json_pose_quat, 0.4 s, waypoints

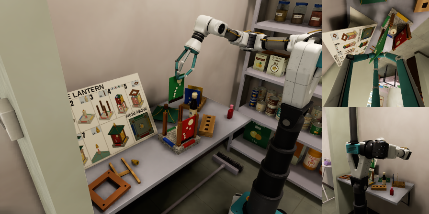R 494 274 354, 3 57 -82, -100 6 0, 0, tips 0 -6 200, 5 5 199, -4 5 199. Base. Camera -253 1062 808, 64 -58 -50, -67 -74 1
{"arm": {"position": [0.494, 0.274, 0.354], "rotation": [0.218, -0.652, 0.696, 0.207], "gripper": 0.000, "thumb": [0.000, -0.006, 0.200], "index": [0.005, 0.005, 0.199], "middle": [-0.004, 0.005, 0.199]}, "base": [0.000, 0.000, 0.000]}

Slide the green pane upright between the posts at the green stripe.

{"arm": {"position": [0.480, 0.305, 0.337], "rotation": [0.217, -0.659, 0.690, 0.210], "gripper": 0.004, "thumb": [0.000, 0.007, 0.195], "index": [-0.007, -0.005, 0.194], "middle": [0.007, -0.004, 0.193]}}
